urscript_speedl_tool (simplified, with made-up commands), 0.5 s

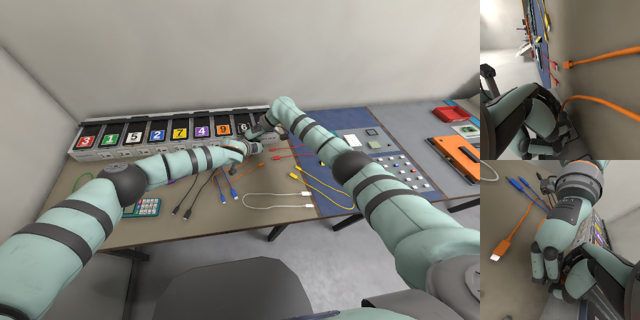R 58 550 463, 0 100 8, -99 1 -14, 5, tips 14 27 91, 15 51 91, 5 38 53. L 61 548 455, -11 69 71, -99 0 -15, 0, tips 17 -31 89, 16 -46 89, 6 -36 57. Base. Head -9 46. Camera 1330, 2 82 58, 100 -2 0

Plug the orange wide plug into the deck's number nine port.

right: speedl(in_tool([0.002, 0.000, -0.002, 0.00, 0.00, 0.00]), a=5)
right: rq_move(255)
right: set_thumb([0.000, 0.000, 0.000])
right: set_index([0.000, 0.000, 0.000])
right: set_middle([0.000, 0.000, 0.000])
left: speedl(in_tool([0.006, 0.006, -0.043, 0.00, 0.00, 0.00]), a=5)
left: rq_move(187)
left: set_thumb([-0.003, 0.027, 0.001])
left: set_index([-0.003, -0.023, 0.002])
left: set_middle([0.000, 0.000, 0.008])
set_base([0.000, 0.000, 0.000])
set_head([0.00, 0.00])
